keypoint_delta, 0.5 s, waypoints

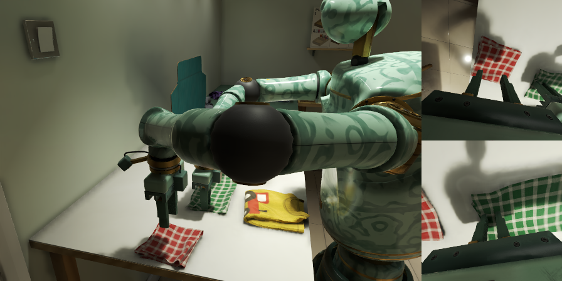R -16 472 709, 0 100 1, 24 -1 97, 18. L -97 396 541, 1 100 0, 26 0 97, 40. Base. Camera 1266, 0 37 93, 100 0 0

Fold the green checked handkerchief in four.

R500504503504500510500499495 L500500500 B500500500
